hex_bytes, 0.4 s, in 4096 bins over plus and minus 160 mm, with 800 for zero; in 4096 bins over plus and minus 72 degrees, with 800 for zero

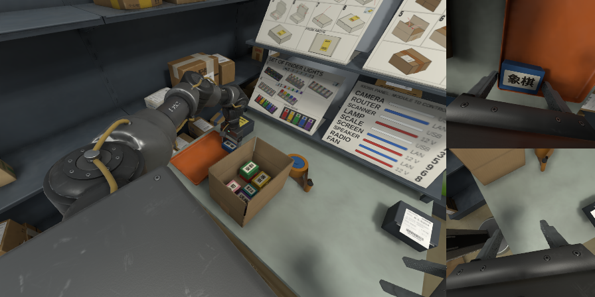R 379 461 68, -25 85 47, 88 0 48, 79. L 41 660 668, -1 100 0, -72 -1 70, 93. Base. Head 49 46. Camera 696, 0 72 69, 100 0 0

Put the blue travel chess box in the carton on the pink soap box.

80080080080080080048C80080080080080080065A800800800800800
